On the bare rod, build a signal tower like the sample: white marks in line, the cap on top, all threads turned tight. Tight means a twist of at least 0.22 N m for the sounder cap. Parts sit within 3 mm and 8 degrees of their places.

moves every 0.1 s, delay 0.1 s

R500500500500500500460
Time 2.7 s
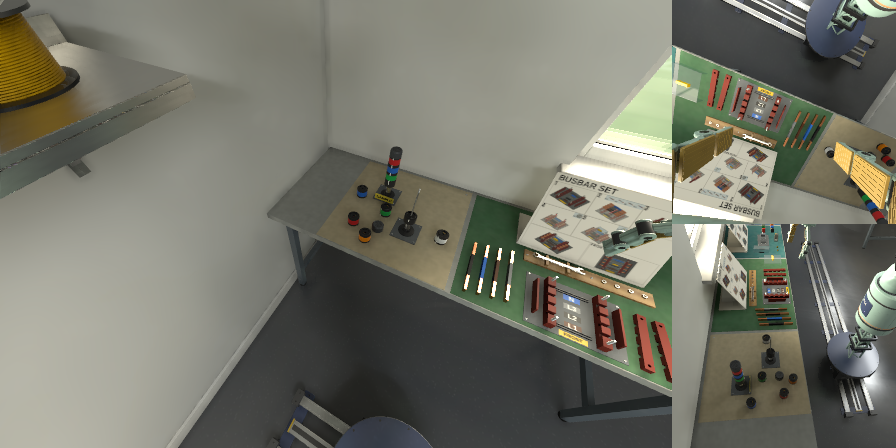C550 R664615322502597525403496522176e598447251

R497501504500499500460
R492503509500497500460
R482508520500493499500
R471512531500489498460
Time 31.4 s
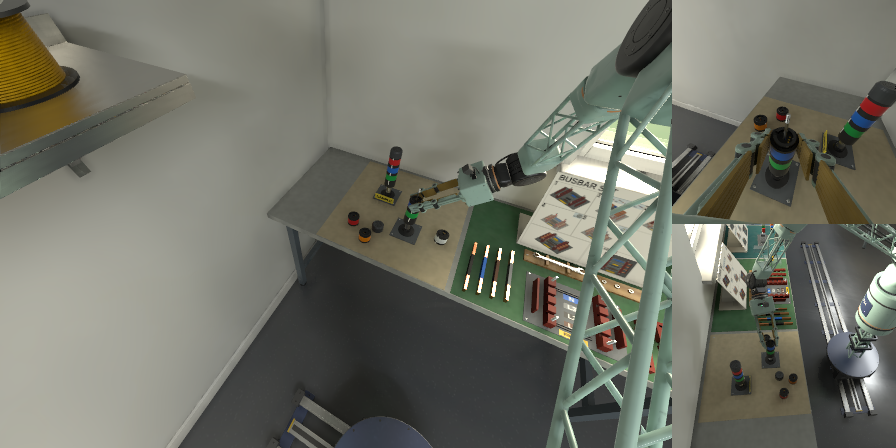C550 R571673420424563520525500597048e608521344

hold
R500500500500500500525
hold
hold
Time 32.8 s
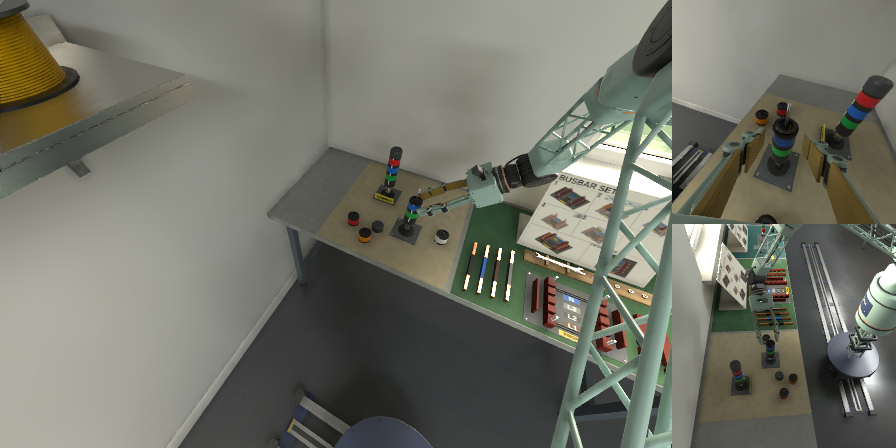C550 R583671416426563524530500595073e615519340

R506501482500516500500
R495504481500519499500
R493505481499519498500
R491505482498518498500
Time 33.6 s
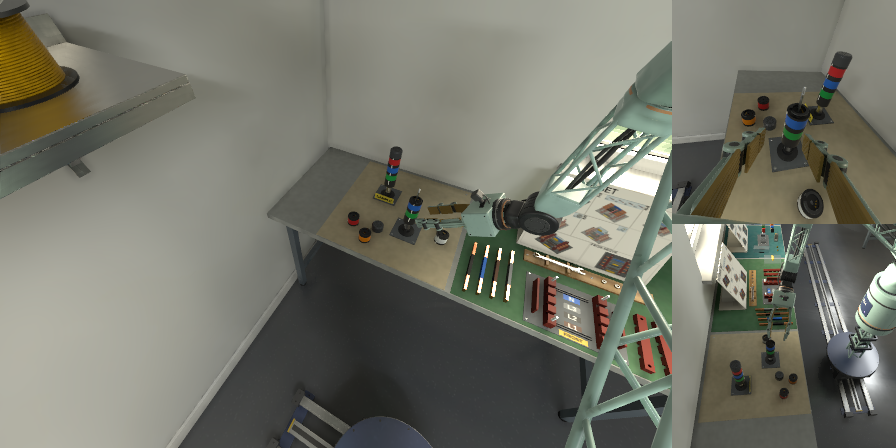C550 R578675402449564557574499567073e610505333

R485506492498517500500
R483506493498517500500
R482506495499518499500
R481506497499518499500
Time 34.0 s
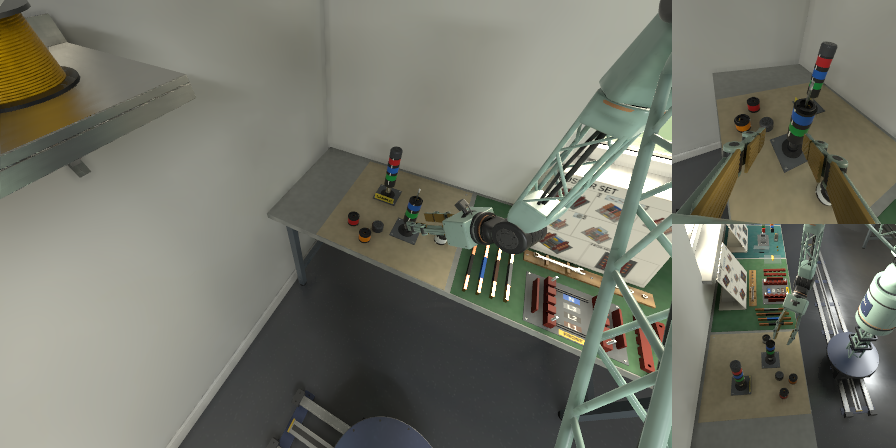C550 R570677398465565567589500545073e598504337

R479506499499518499495
R478507502499518499500
R476507504499519499500
R475507506499519499500
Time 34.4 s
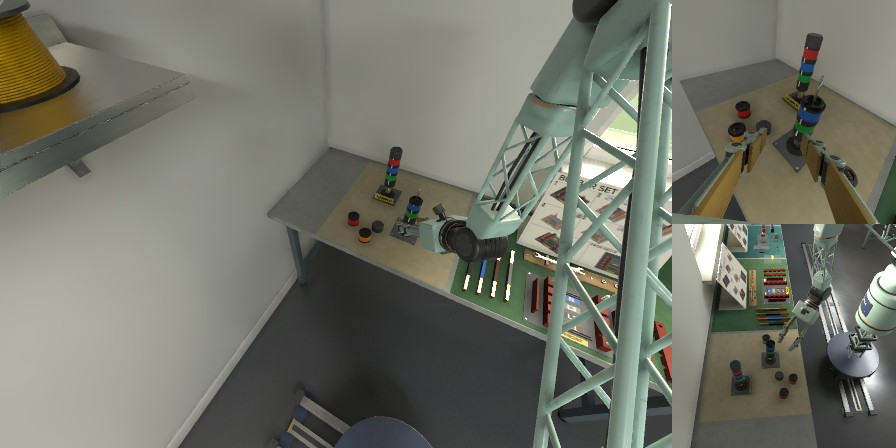C550 R561680398485567573598501520068e576506345

R474506508499518499500
R474506511499517499500
R473506512500517499500
R471506514500518499500
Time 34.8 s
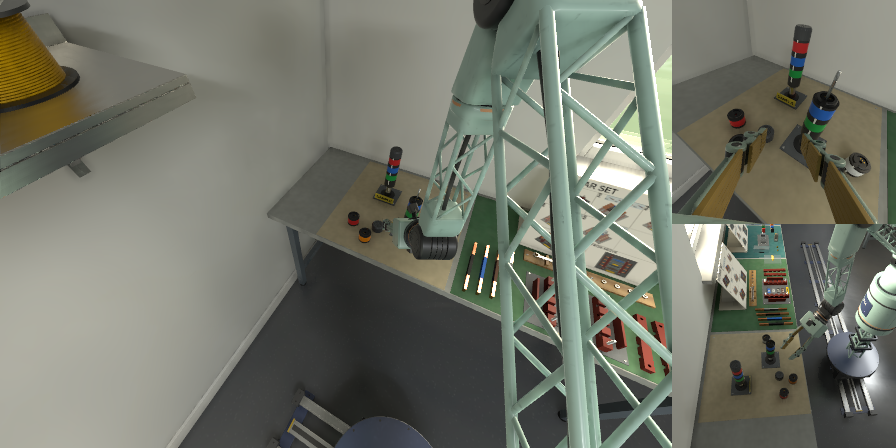C550 R550683402503568574600501495068e548508349

R469506516500518499500
R467506518500518499500
R466506519500519499500
R464507521500519499500
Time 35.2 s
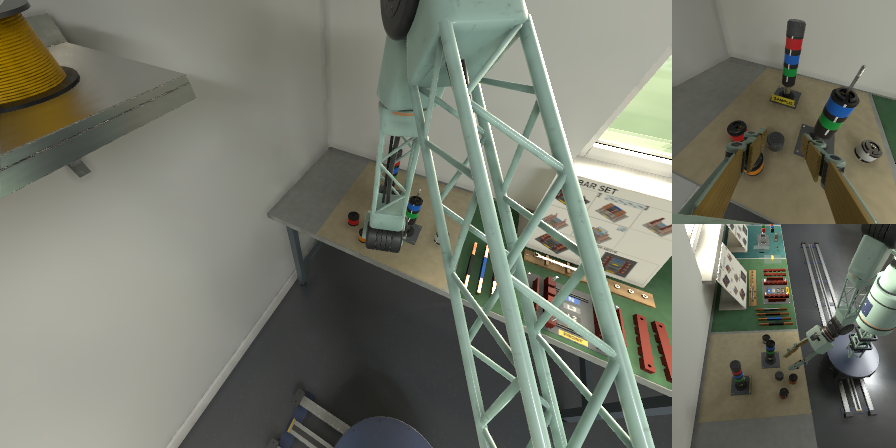C550 R537686409522568570595501469068e519510347

R463506521500518499500
R464506521500517499500
R464506521500517500500
R465506521500517500500
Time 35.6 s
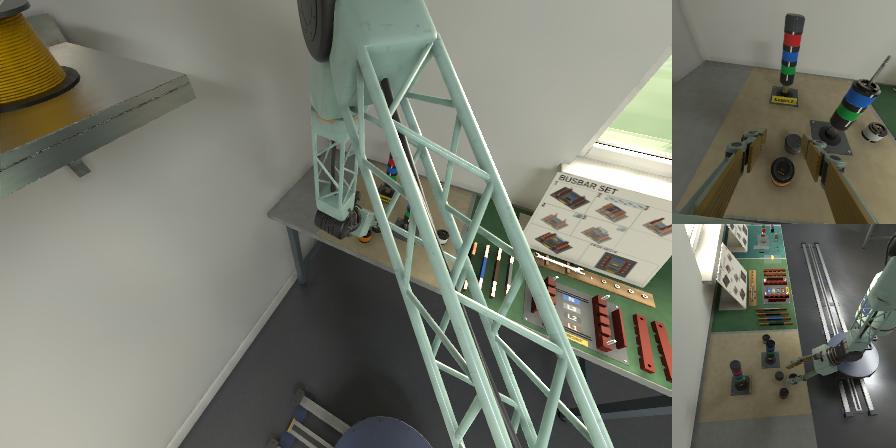C550 R520689418542568560582500443068e497516343

R467506521500516500500
R471506518501515500500
R478507515501514500500
R484507510501510501500
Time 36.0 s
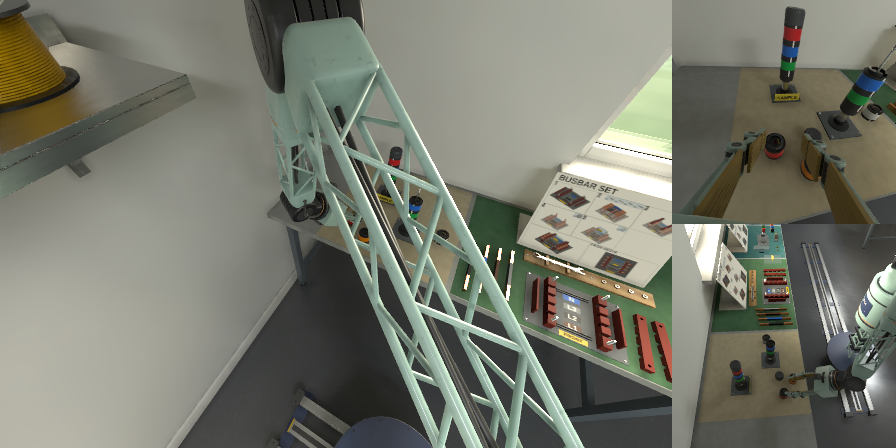C550 R510692424554568550568499427068e484525343

R493505506501506501500
R498503503501503501500
hold
R500500500
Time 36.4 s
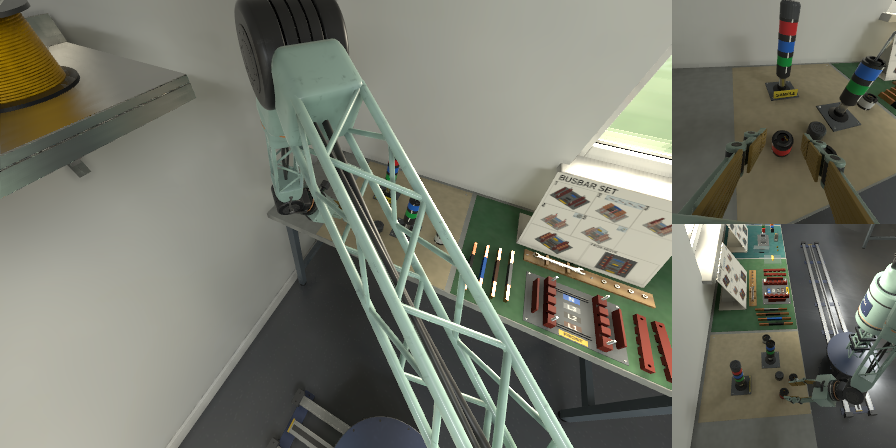C550 R507694426557568546563500423068e482528344

R500500500500500500500
R500500500
hold
R501502501
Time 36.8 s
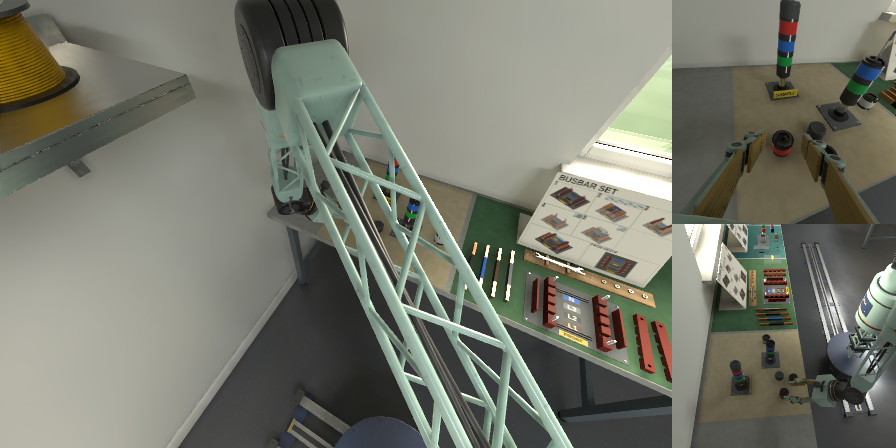C550 R507693426557568546563500422068e482528344

R503507503
R506514505
R509522507
R511526509
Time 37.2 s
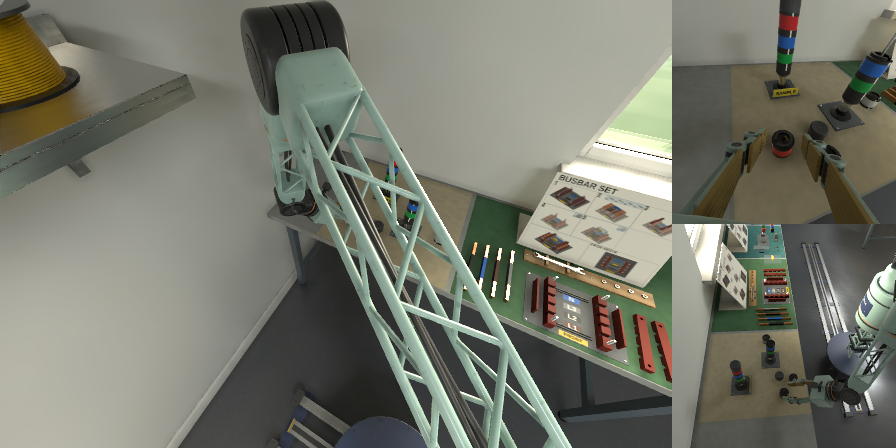C550 R510699428557568546563499422068e483534347

R510525508
R507518506
R504512503
R502506502
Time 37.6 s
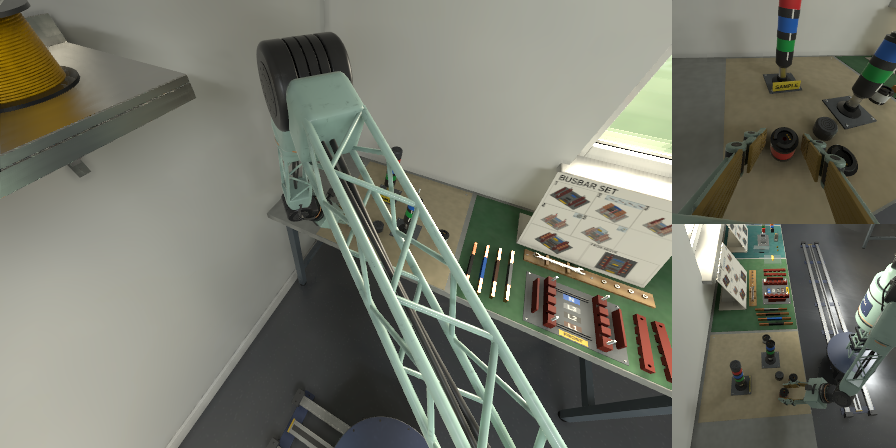C550 R513708431557568546563499422068e484541351

hold
hold
hold
R500500500500500500472
hold
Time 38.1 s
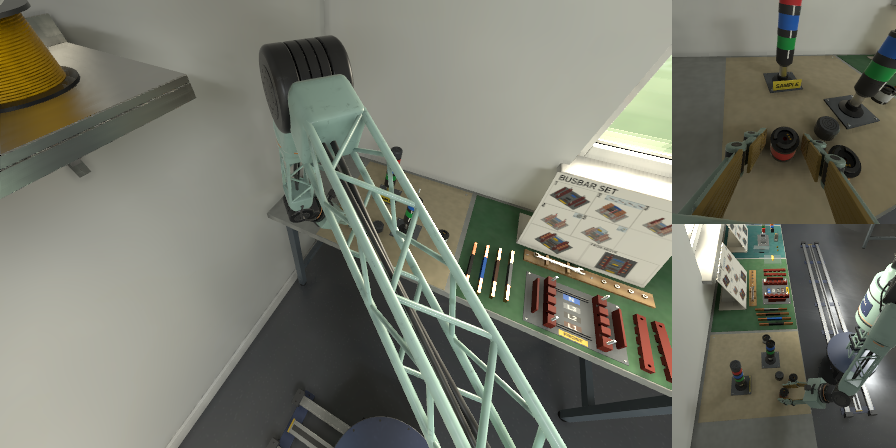C550 R513708431557568546563500422068e484542351

hold
hold
hold
hold
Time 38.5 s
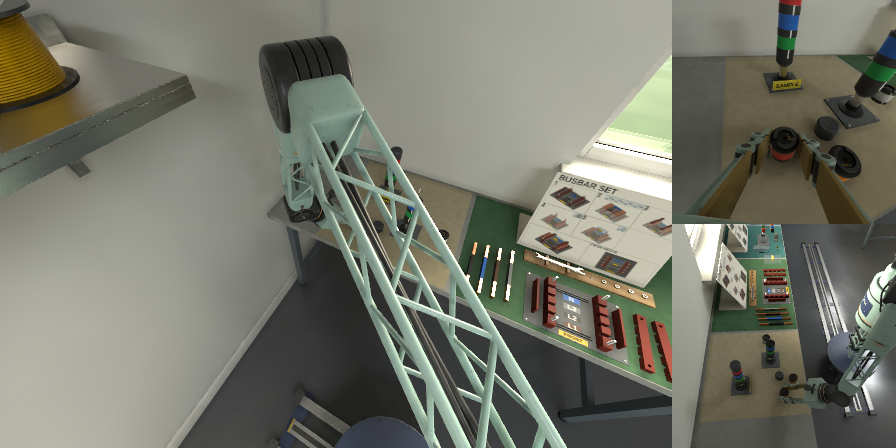C550 R513708431557568546563500422048e484542351

hold
hold
R501493500500498500500
R503485499500496500490
R510473496500491501500
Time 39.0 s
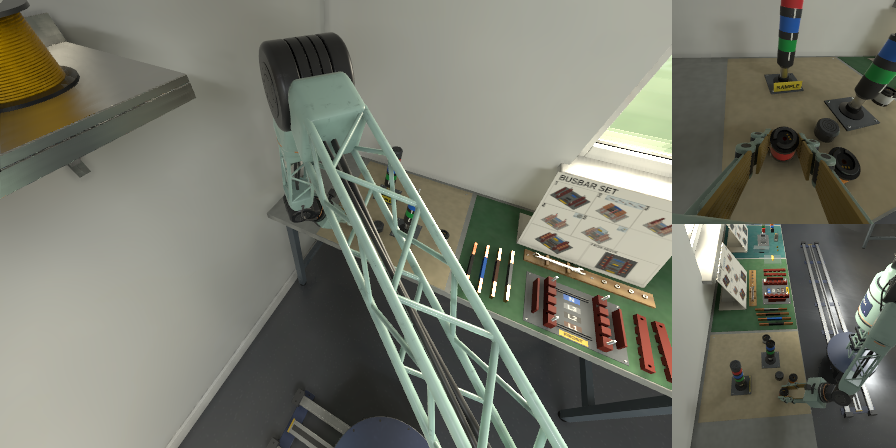C550 R514705431556568548565500424048e486538350

R517465496500487501500
R524462494499485500500
R525465494499484500500
R525467494500484500500
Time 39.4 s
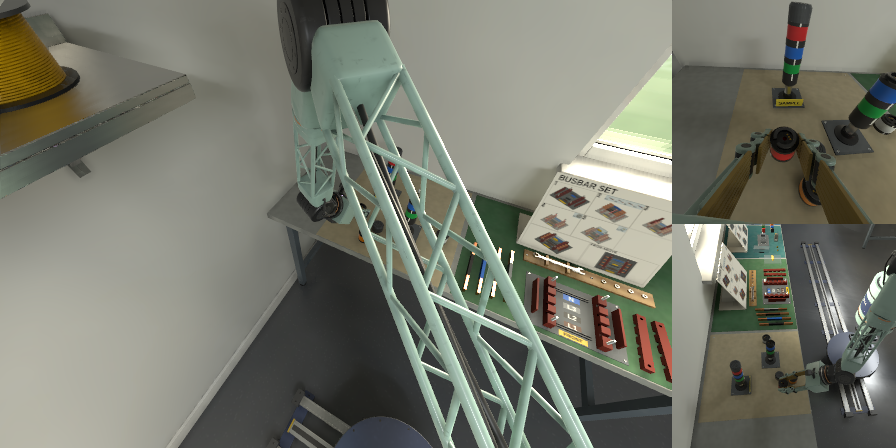C550 R522690429543568559581500442048e499519346

R525467493500484500500
R524468492499484500500
R524468492499483500500
R524468493500483500500
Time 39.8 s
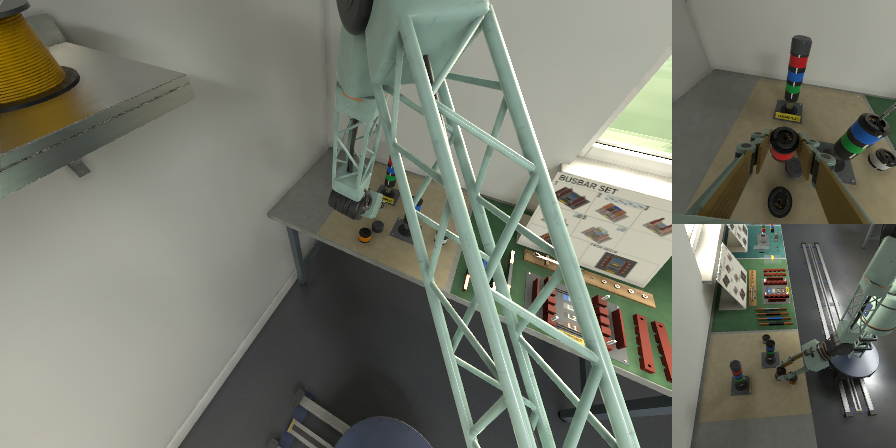C550 R533676425526568568593500464048e517503341

R524468493500483500500
R524469494500483500500
R524470494500483501500
R525472495499483501500
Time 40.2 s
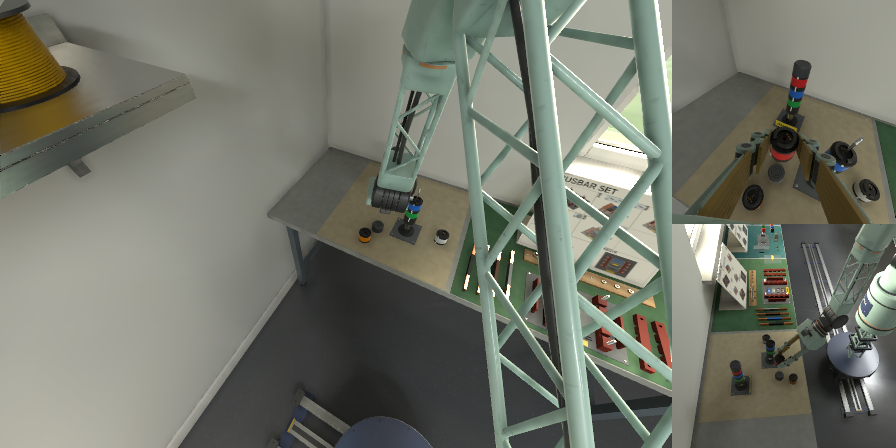C550 R543662422509568573599500488048e538489334

R525473495500482501500
R525476496500483501500
R526479497500484501500
R525481498500484501500
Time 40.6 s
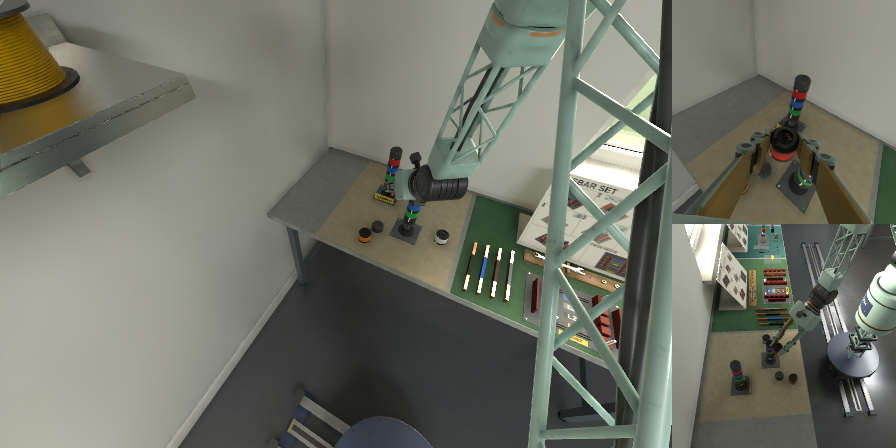C550 R554652420491569572599500513048e559480325

R526483499501484501500
R526486500501484501500
R526489500501485501500
R524493501501487500500
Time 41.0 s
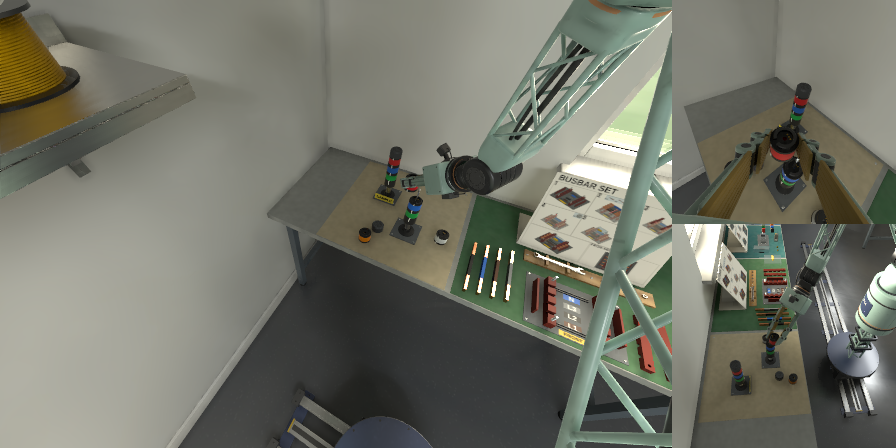C550 R564645419474568568593500536048e576477320

R520497501500489500500
R513501501500492500500
R507502501501496500500
R502502501501499500500
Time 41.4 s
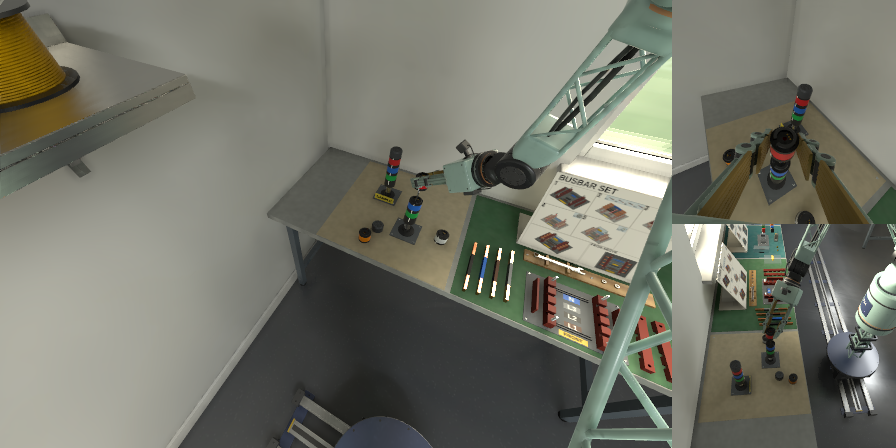C550 R571645419465568564588500547048e585479319

hold
hold
R500499500
hold
R500500500500499500500
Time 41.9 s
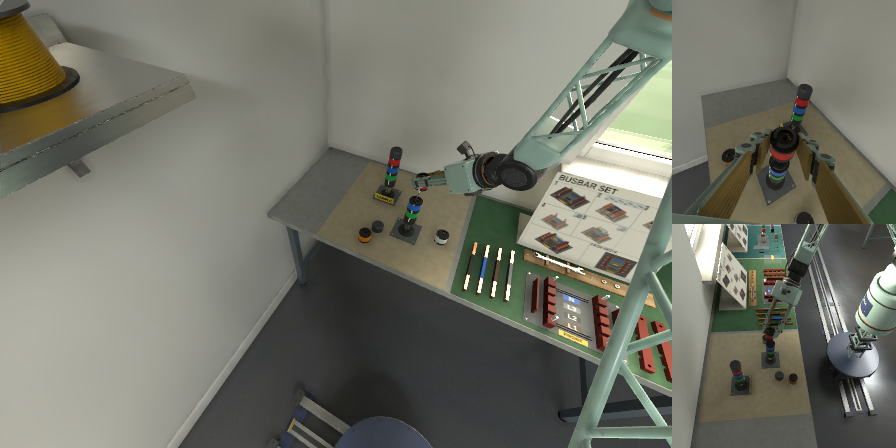C550 R571645419466568565588500547048e585480319

R500501500
R499503500
R499505499
R500508499
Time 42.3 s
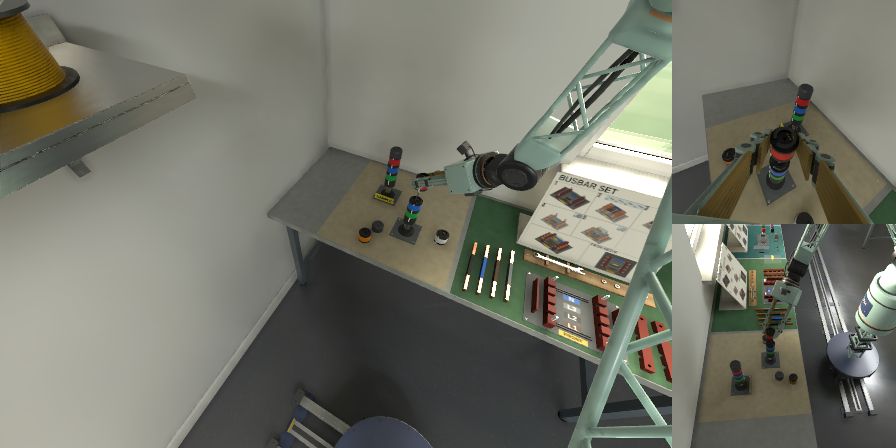C550 R570646419465568564588500548048e585480320

R500510500
R500511500
R500514500
R500519500
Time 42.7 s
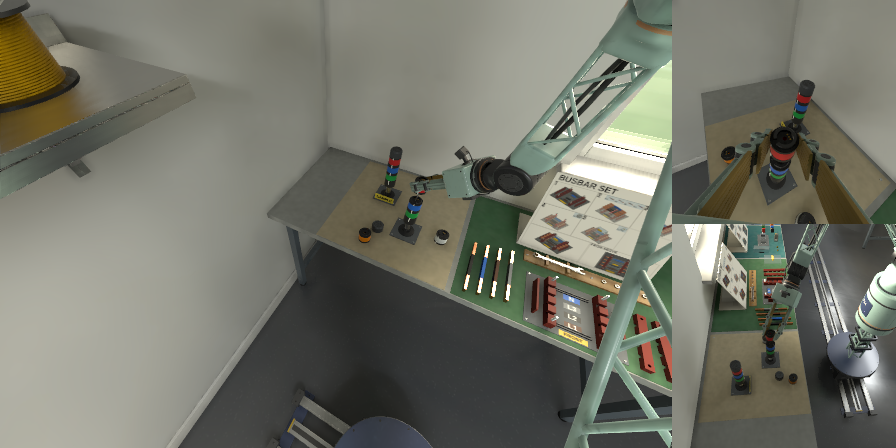C550 R570651419465568564588500548048e587484324

R500522500
R500522500
R500517500
R500513500
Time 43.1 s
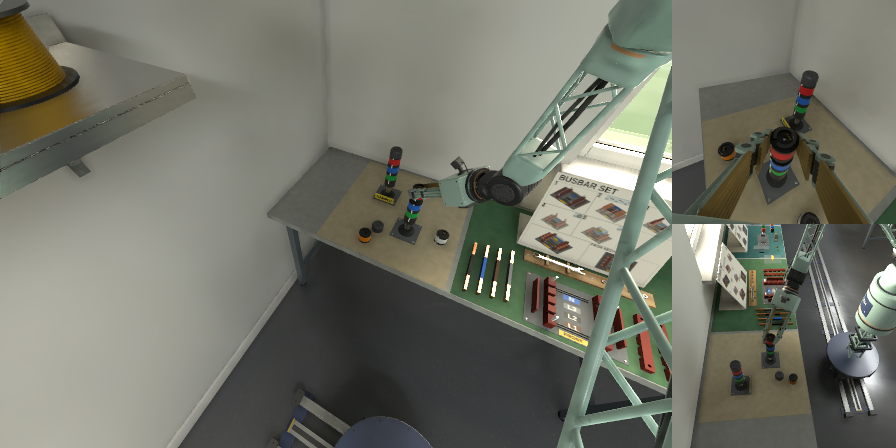C550 R570660419465568564588500548048e589491330

R500507500
hold
hold
hold
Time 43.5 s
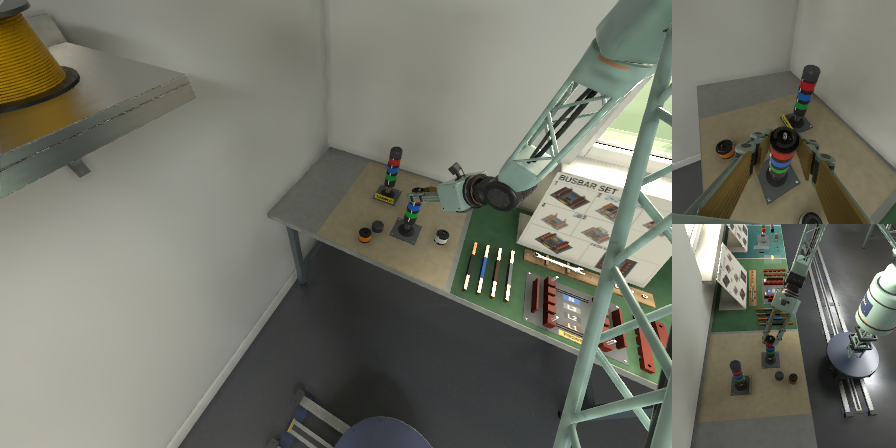C550 R570662419465568564588500548048e589492331

R500501500500500500525
hold
hold
hold
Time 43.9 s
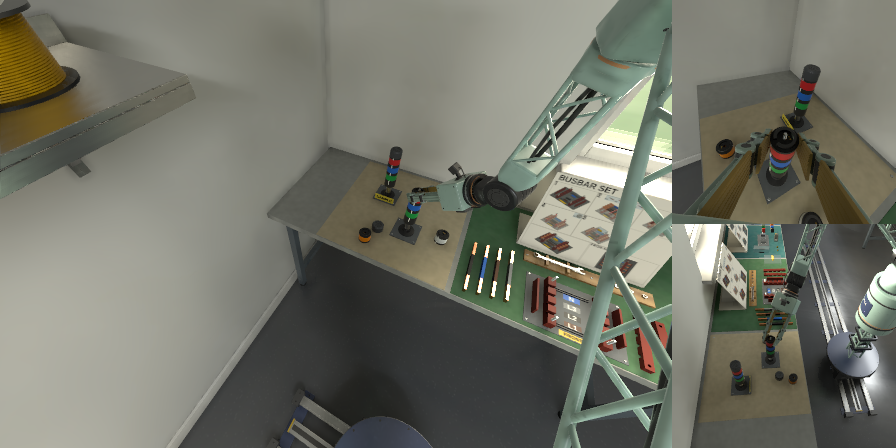C550 R570663419465568564588500548058e589492331

hold
hold
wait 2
R503497493
R507493485
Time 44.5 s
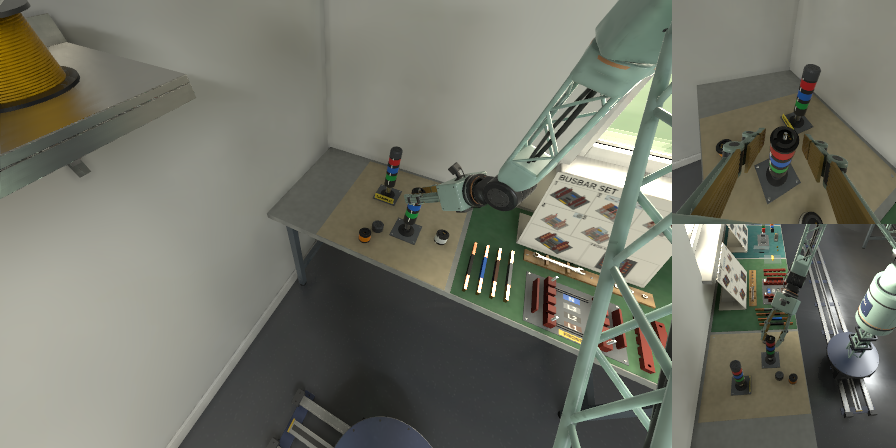C550 R571663419465568564588500548073e589492330

R513488471499499498500
R515489462498497494500
R503500458496493486500
R488513463494489479500
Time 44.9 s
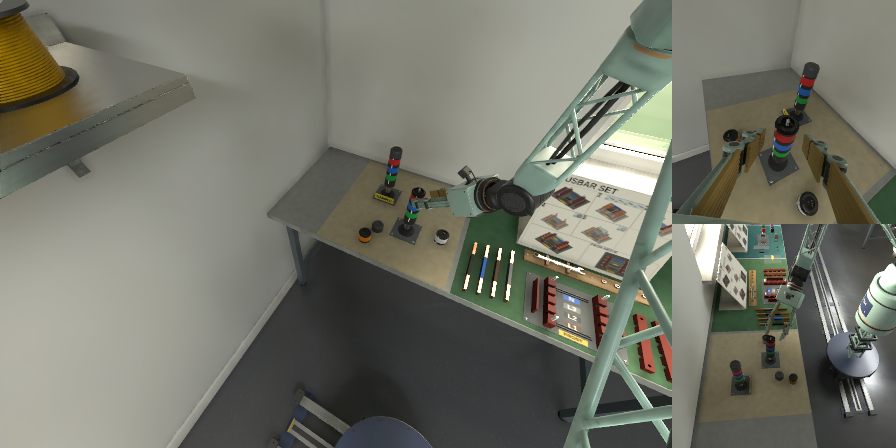C550 R576658406468571563586494550073e590484322

R478520472492487476500
R476519480491485476500
R475517488491484478500
R476516495491484480497
